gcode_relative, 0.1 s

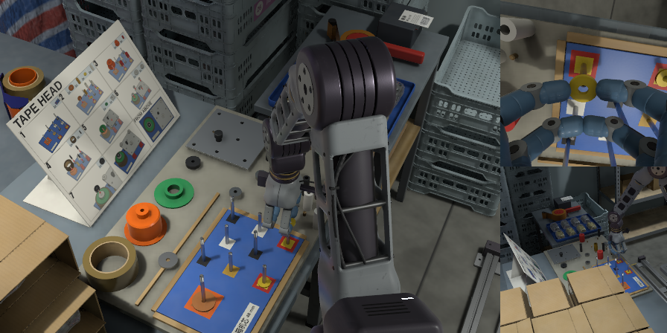R 578 -313 97, 0 -1 -100, -18 98 -1, 20, tips 18 -18 131, 18 18 130, -18 5 130, -18 -7 130. Base. Camera 232 489 1169, 32 -61 -72, -89 -46 0

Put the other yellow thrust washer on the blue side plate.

G91 G1 X0.5 Y-0.8 Z-2.0 A0.0 B0.0 C0.0 S5.2
